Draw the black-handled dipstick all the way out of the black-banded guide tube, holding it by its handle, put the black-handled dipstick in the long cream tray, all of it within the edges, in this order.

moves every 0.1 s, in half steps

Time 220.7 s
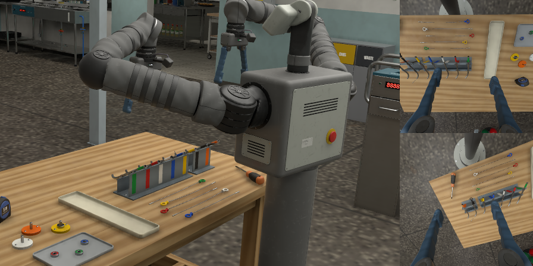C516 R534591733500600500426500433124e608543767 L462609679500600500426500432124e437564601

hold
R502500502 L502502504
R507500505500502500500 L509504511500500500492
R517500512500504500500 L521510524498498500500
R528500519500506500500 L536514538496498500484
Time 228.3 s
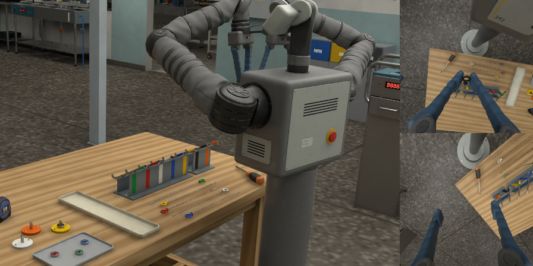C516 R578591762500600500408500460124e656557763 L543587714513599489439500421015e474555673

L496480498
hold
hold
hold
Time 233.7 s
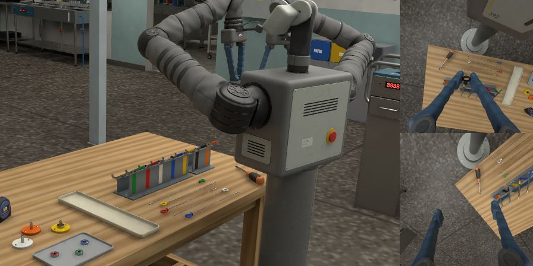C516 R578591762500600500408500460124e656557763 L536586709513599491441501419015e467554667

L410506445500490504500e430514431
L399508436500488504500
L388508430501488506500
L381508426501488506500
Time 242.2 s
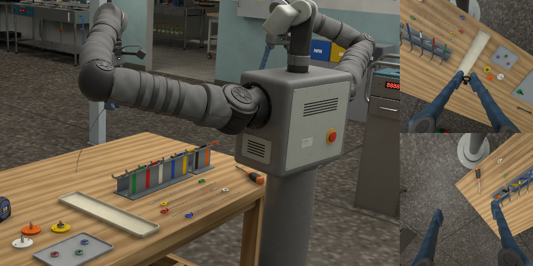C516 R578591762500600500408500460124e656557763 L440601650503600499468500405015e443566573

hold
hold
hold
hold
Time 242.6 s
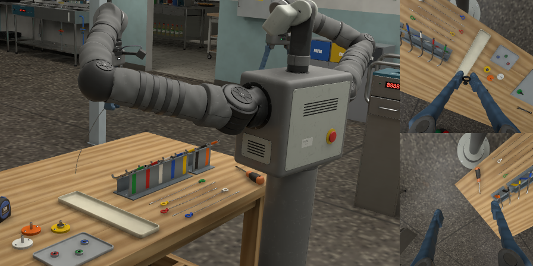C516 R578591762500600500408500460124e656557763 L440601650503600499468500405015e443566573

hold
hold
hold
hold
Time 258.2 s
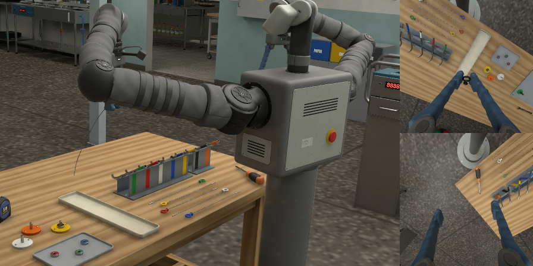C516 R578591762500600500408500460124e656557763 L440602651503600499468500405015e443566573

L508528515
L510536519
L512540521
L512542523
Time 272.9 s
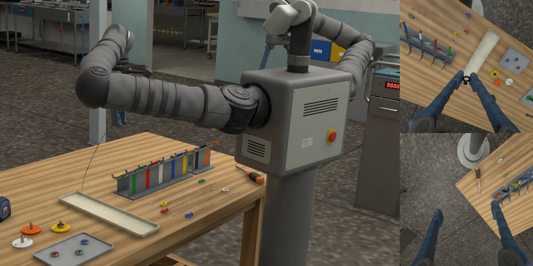C516 R578591762500600500408500460124e656557763 L444616658503600499468500405015e440571578

L498516500
L496532498
L495548494
L495554494
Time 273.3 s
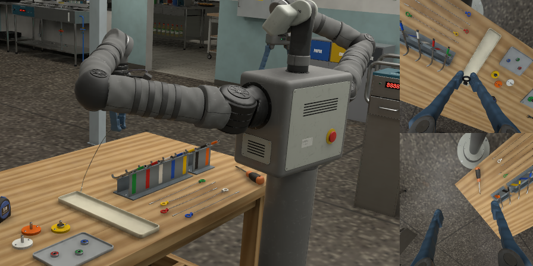C516 R578591762500600500408500460124e656557763 L444621658503600499468500405015e440572577

L495554494
L495548494
L498532496
L498518498
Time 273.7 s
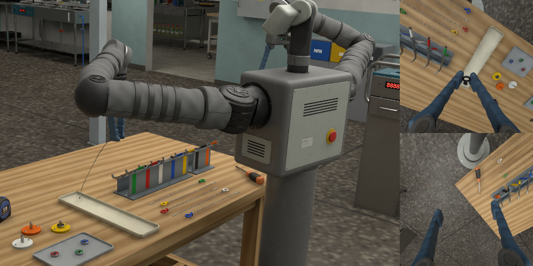C516 R578591762500600500408500460124e656557763 L443628657503600499468500405015e440576576

hold
hold
hold
hold
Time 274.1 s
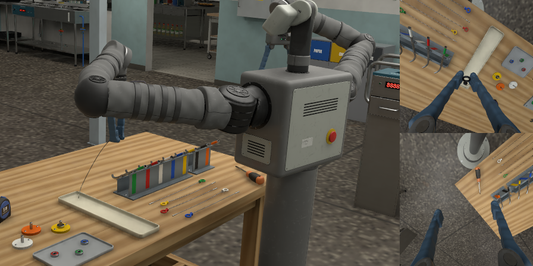C516 R578591762500600500408500460124e656557763 L443629657503600499468500405015e440576575

hold
hold
hold
hold
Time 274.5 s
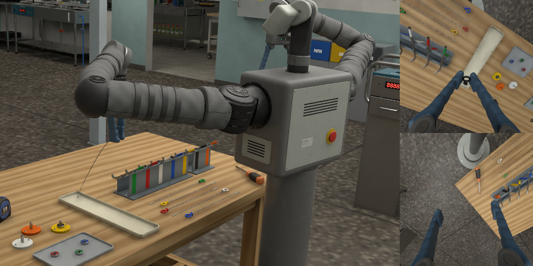C516 R578591762500600500408500460124e656557763 L443629657503600499468500405015e440576575

hold
hold
hold
hold
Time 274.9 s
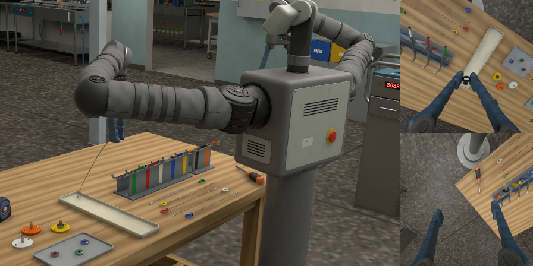C516 R578591762500600500408500460124e656557763 L443629657503600499468500405015e440576575

hold
hold
hold
hold
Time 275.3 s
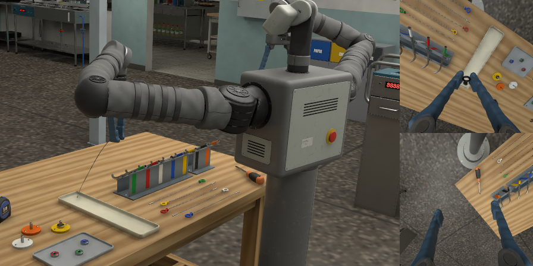C516 R578591762500600500408500460124e656557763 L443629657503600499468500405015e440576575

hold
hold
hold
hold
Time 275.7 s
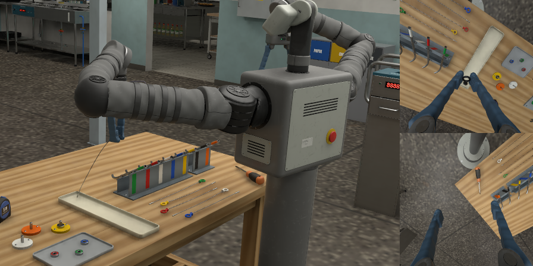C516 R578591762500600500408500460124e656557763 L443629657503600499468500405015e440576575

hold
hold
hold
hold
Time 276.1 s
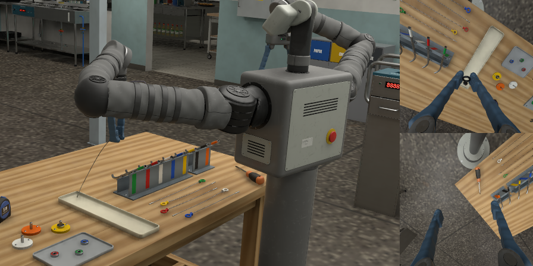C516 R578591762500600500408500460124e656557763 L443629657503600499468500405015e440576575

hold
hold
hold
hold
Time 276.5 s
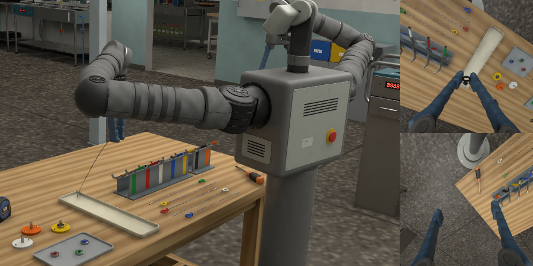C516 R578591762500600500408500460124e656557763 L443629657503600499468500405015e440576575

hold
hold
hold
hold
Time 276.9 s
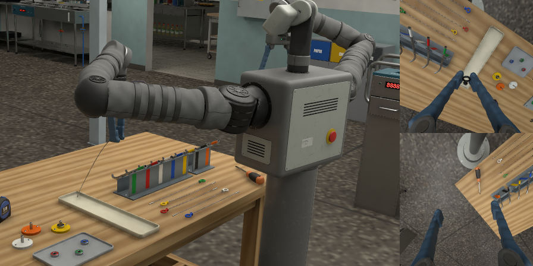C516 R578591762500600500408500460124e656557763 L443629657503600499468500405015e440576575

hold
hold
hold
hold
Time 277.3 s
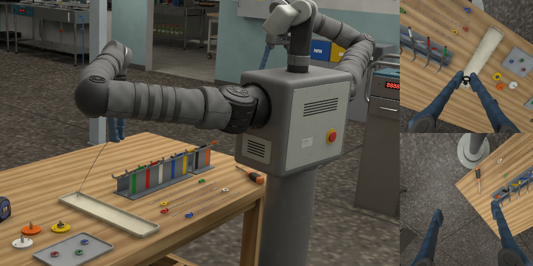C516 R578591762500600500408500460124e656557763 L443629657503600499468500405015e440576575

hold
hold
hold
hold
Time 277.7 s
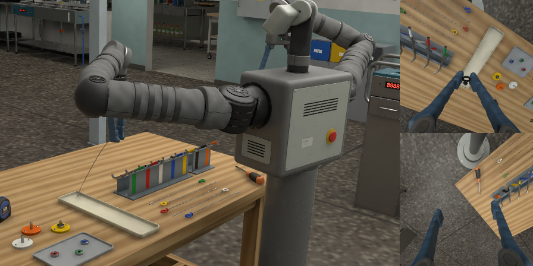C516 R578591762500600500408500460124e656557763 L443629657503600499468500405015e440576575

hold
hold
hold
hold
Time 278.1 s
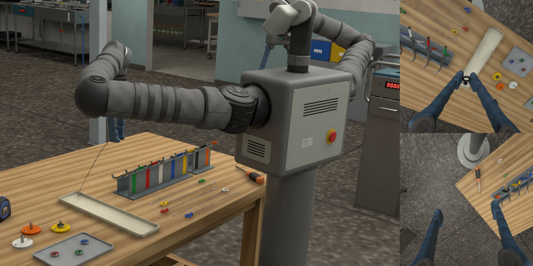C516 R578591762500600500408500460124e656557763 L443629657503600499468500405015e440576575

hold
hold
hold
hold
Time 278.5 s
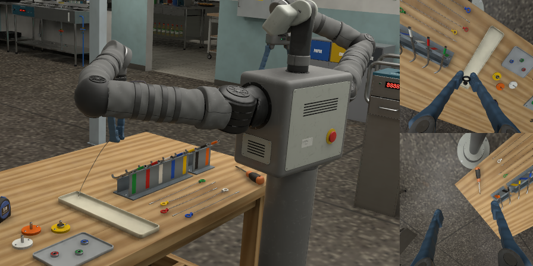C516 R578591762500600500408500460124e656557763 L443629657503600499468500405015e440576575

hold
hold
hold
hold
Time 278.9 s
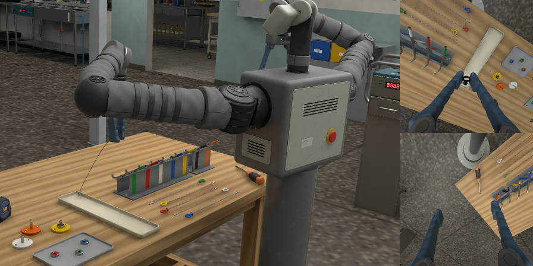C516 R578591762500600500408500460124e656557763 L443629657503600499468500405015e440576575

hold
hold
hold
hold
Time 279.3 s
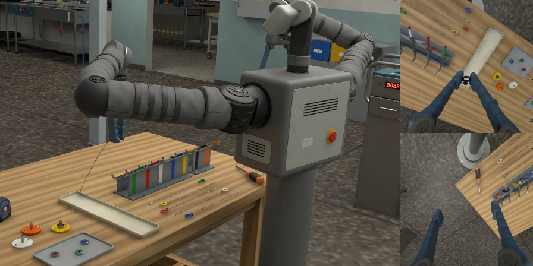C516 R578591762500600500408500460124e656557763 L443629657503600499468500405015e440576575

hold
hold
hold
hold
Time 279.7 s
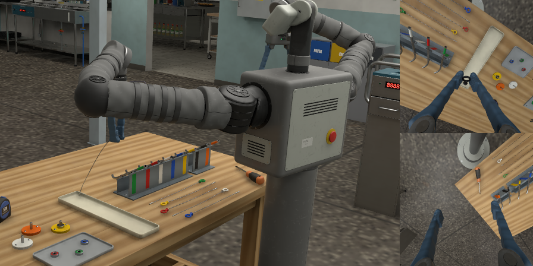C516 R578591762500600500408500460124e656557763 L443629657503600499468500405015e440576575

hold
hold
hold
hold
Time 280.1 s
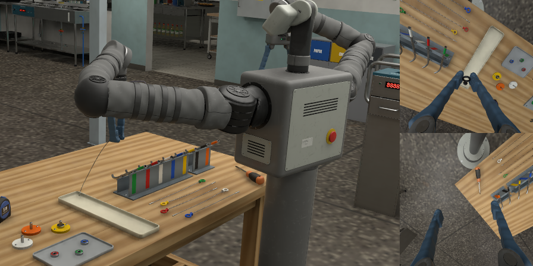C516 R578591762500600500408500460124e656557763 L443629657503600499468500405015e440576575

hold
hold
L502500498
L511508487500504498500
L523516473500508496500
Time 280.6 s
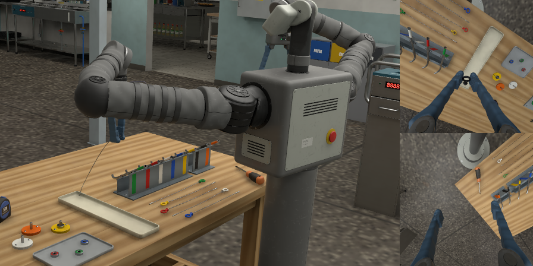C516 R578591762500600500408500460124e656557763 L443629657503600499468500405015e440576575

L538530458498514496500
L550540444498518496500
L556552438498520496500
L559562433497520494500
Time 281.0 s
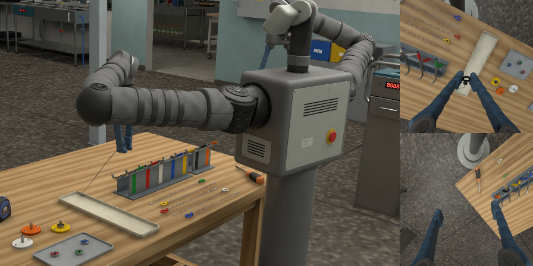C516 R578591762500600500408500460124e656557763 L451635648505600497459500409015e443579568

L557574436500520496500
L556584438500520496500
L552590442500518498500
L547594447500516498500
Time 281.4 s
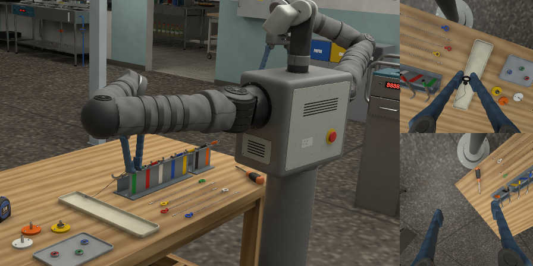C516 R578591762500600500408500460124e656557763 L459649638506600496449500414015e447584558

L539598452500512500500
L534600456500510500500
L528598459
L524592459500506500500
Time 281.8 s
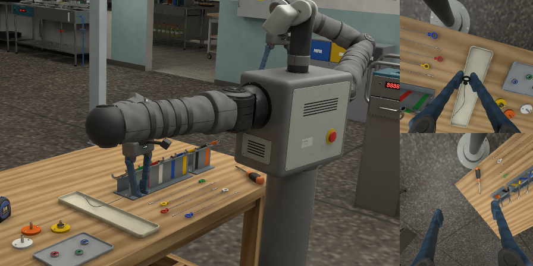C516 R578591762500600500408500460124e656557763 L464662632506600496445500416015e451587552

L517582456500502500500
L509572453502498500500
L505564453
L502558458500496500500
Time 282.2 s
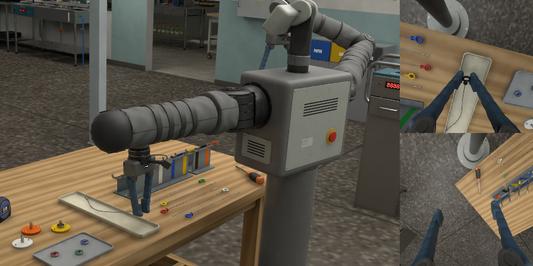C516 R578591762500600500408500460124e656557763 L466676624506600496445500416015e455589547

L501550472
L500542484500498500500
L499528494
hold
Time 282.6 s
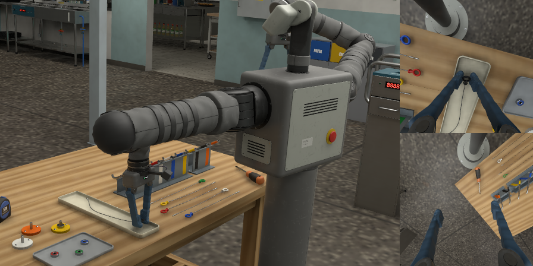C516 R578591762500600500408500460124e656557763 L466682621507600496446500416015e457589545

hold
hold
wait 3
L500500500500500500510
L500500500500500500505
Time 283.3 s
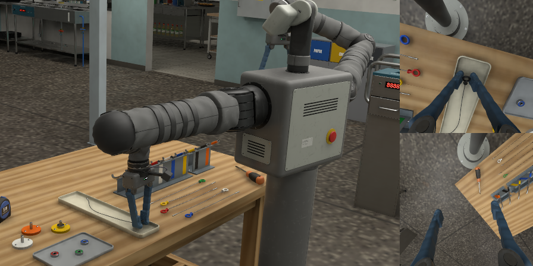C516 R578591762500600500408500460124e656557763 L466683621506600496446500416015e457589545

hold
hold
hold
hold
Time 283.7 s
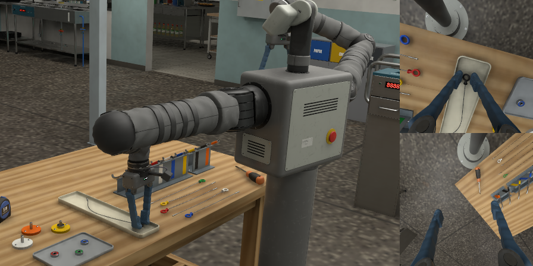C516 R578591762500600500408500460124e656557763 L466683621506600496446500416020e457589545

L500500500500500500506
hold
hold
hold
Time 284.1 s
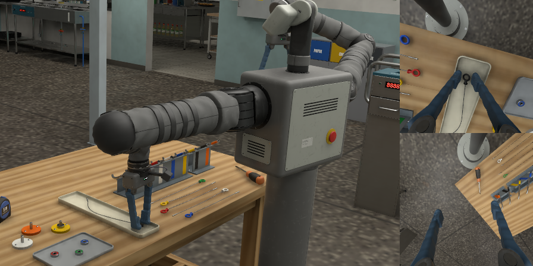C516 R578591762500600500408500460124e656557763 L466683621506600496446500416026e457589545

hold
L500484500
L500460500500500502514
L494426503
L487394509502500504521
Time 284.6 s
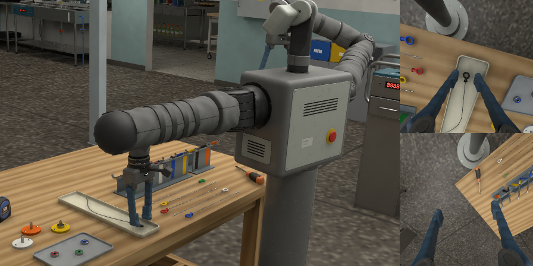C516 R578591762500600500408500460124e656557763 L466678621506600497446500416040e458589544

L476376517502500504500e513496487
L468368524505500508514
L470382523505500508500
L478404518503500508500
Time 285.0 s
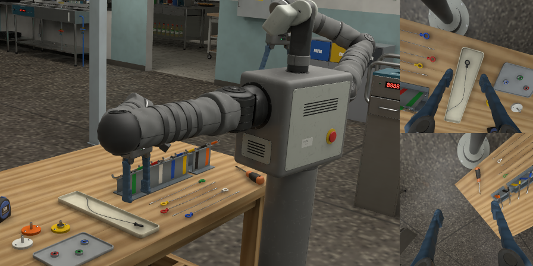C516 R578591762500600500408500460124e656557763 L462658624502600499446501416070e460588542

L487436511
L493464507
L496486504500500500500
L498496502
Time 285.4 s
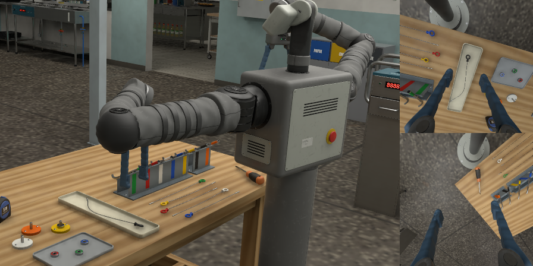C516 R578591762500600500408500460124e656557763 L460650626500600500446500416070e459587543

hold
hold
hold
hold
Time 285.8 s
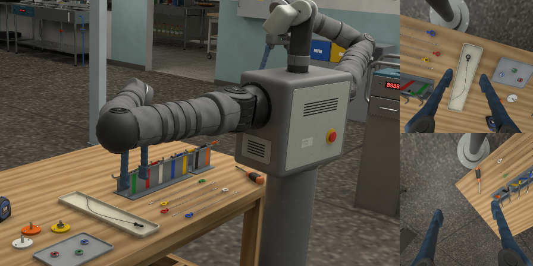C516 R578591762500600500408500460124e656557763 L460650626500600500446500416070e459587543

hold
hold
hold
hold
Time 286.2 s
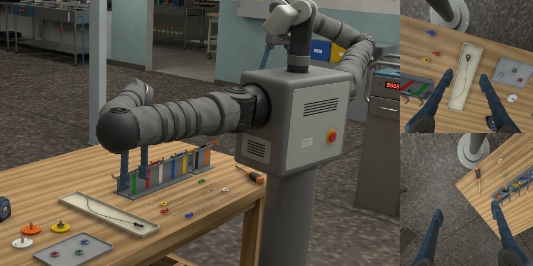C516 R578591762500600500408500460124e656557763 L460650626500600500446500416070e459587543

done
